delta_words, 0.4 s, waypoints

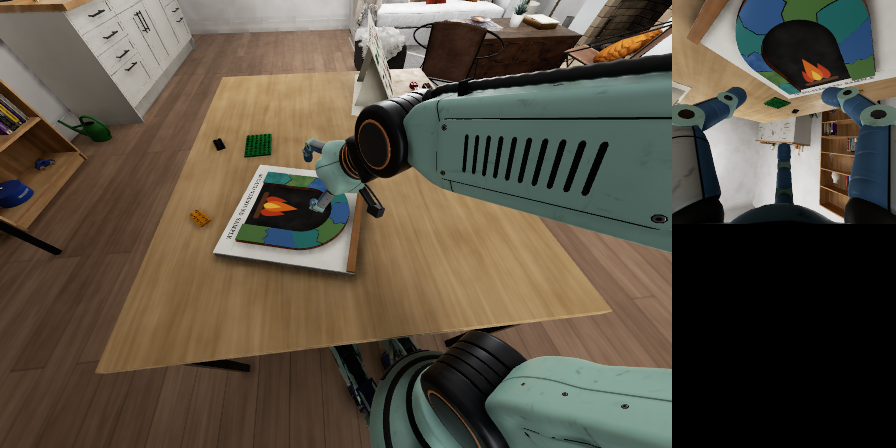R -25 327 349, -37 76 54, -92 -22 -32, 89, tips 0 -53 146, 46 27 146, -45 26 147. Base. Head -26 54. Camera 522, 0 81 58, 100 0 0

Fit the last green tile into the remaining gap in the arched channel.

R right 2 up 6 near 3 tipaway 0 open 1t500500500i500500500m500500500 B500500500
